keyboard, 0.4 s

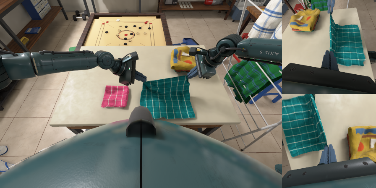R 235 456 426, -28 93 22, -2 -24 97, 2. L 12 459 409, 71 68 17, -6 29 -95, 2. Base. Head 0 55. Camera 1353, 0 82 57, 100 0 0

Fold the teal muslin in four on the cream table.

R> f32 w36 x2 L> a1 f30 w36 j1 x2
